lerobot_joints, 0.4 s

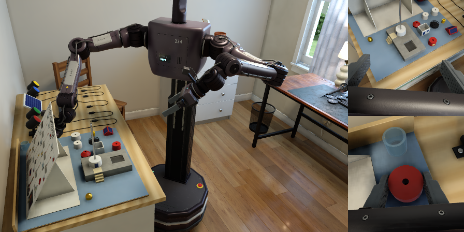R joints 72 56 -116 74 -37 -42 -15, 542 -530 31, 37 -59 -72, -85 -53 0, 51. L joints 68 66 -55 112 -62 24 -118, 491 128 364, 17 -75 -63, -98 -19 -4, 110. Torso joints 809. Base. Camera 1403 462 879, -82 -28 -50, -35 94 5
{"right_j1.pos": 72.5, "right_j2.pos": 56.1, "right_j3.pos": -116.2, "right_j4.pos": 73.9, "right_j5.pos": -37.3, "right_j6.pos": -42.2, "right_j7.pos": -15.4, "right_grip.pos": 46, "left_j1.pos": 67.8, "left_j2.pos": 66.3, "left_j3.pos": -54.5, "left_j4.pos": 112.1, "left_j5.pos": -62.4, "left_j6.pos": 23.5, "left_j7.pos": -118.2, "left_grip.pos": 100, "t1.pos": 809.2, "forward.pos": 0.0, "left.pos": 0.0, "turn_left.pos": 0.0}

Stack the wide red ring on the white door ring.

{"right_j1.pos": 76.3, "right_j2.pos": 58.9, "right_j3.pos": -117.0, "right_j4.pos": 78.3, "right_j5.pos": -39.9, "right_j6.pos": -42.8, "right_j7.pos": -15.2, "right_grip.pos": 37, "left_j1.pos": 67.6, "left_j2.pos": 66.4, "left_j3.pos": -54.5, "left_j4.pos": 112.3, "left_j5.pos": -62.3, "left_j6.pos": 23.5, "left_j7.pos": -118.3, "left_grip.pos": 100, "t1.pos": 810.5, "forward.pos": 0.0, "left.pos": 0.1, "turn_left.pos": 0.0}
